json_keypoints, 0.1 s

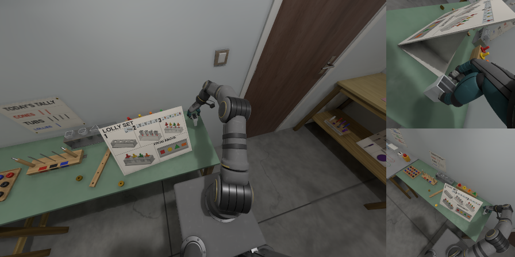R 555 -16 133, 0 -11 -99, 0 99 -11, 24, tips 13 21 104, 17 58 105, 4 58 105. Base. Camera 12 139 757, 58 -16 -80, -26 -97 0
{"arm": {"points": [554.8, -3.6, 252.6, 554.5, -38.3, 135.7, 554.7, 5.7, 131.0], "thumb": [12.6, 21.2, 104.1], "index": [17.4, 57.7, 105.1], "middle": [3.5, 58.5, 105.2]}, "base": [0.0, 0.0, 0.000]}

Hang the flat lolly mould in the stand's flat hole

{"arm": {"points": [557.2, -4.5, 274.2, 553.9, -30.6, 156.2, 557.6, -1.7, 153.3], "thumb": [13.6, 35.4, 100.5], "index": [17.0, 47.1, 102.3], "middle": [4.1, 53.1, 103.8]}, "base": [0.0, -0.1, 0.000]}
